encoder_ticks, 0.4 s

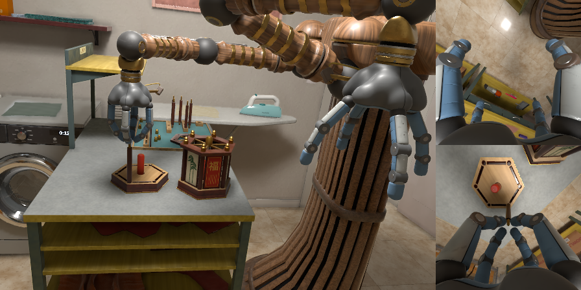R joints -7 92 -88 58 90 -93 -25, 733 216 192, 0 -1 -100, 0 100 -1, 19, tips 0 -20 177, 19 0 176, 0 19 177, -19 -1 176. L joints 10 110 75 126 -115 -90 -49, 201 656 340, 0 0 -100, 0 -100 0, 195, tips 0 110 179, 110 0 179, 0 -110 179, -110 0 179. Torso joints 328. Base. Camera 511 1218 544, -6 -94 -33, -99 2 10
1965,3091,1045,2711,3072,993,1769,19,0,-20,177,19,0,176,0,19,177,-19,-1,176,2165,3302,2900,3485,743,1026,1487,195,0,110,179,110,0,179,0,-110,179,-110,0,179,328,0,0,2048

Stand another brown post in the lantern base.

2025,3116,1073,2818,3090,958,1829,27,0,-24,179,23,0,178,0,23,178,-24,0,179,2164,3302,2900,3487,744,1027,1487,195,0,110,179,110,0,179,0,-110,179,-110,0,179,329,0,0,2048
